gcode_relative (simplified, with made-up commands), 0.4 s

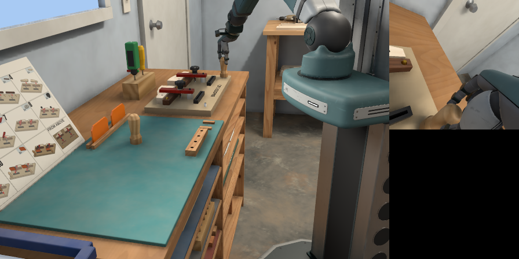R 95 -726 904, 0 -4 -100, 1 -100 4, 15, tips 12 27 125, 21 69 126, 6 44 70. Base. Camera 671 857 1284, -24 -89 -39, -96 27 -3

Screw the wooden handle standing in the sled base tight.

G91 G1 X0.0 Y0.0 Z0.0 A0.0 B0.0 C0.0 S19.5
M100 (thumb) -3.5 -22.0 4.7
M100 (index) -4.0 22.8 5.5
